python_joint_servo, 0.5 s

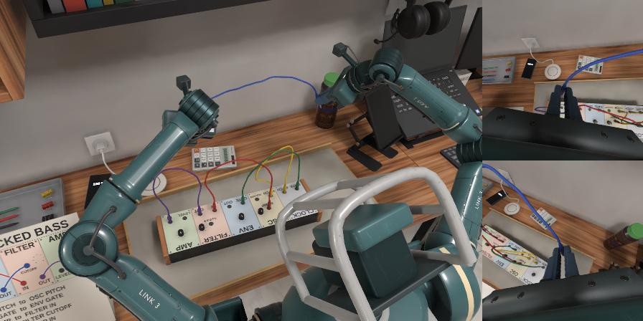R joints 127 46 -86 89 -78 81 5, 529 -183 353, 59 30 -75, 63 -75 20, 8. L joints 139 38 -101 93 -86 91 39, 514 198 343, 61 11 -78, -13 -96 -24, 8. Torso joints 191. Base. Camera -149 272 919, 66 -22 -71, -32 -95 0
right.servo_j([2.214, 0.797, -1.505, 1.557, -1.368, 1.414, 0.085])
right.gripper.move(0.008)
left.servo_j([2.418, 0.665, -1.758, 1.627, -1.498, 1.584, 0.687])
left.gripper.move(0.008)
torso.move(0.191)
base.move(0.000, 0.000, 0.000)

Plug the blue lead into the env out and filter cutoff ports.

right.servo_j([2.234, 0.831, -1.486, 1.905, -1.588, 1.200, 0.704])
right.gripper.move(0.000)
left.servo_j([2.493, 0.805, -1.773, 1.913, -1.676, 1.529, 1.145])
left.gripper.move(0.000)
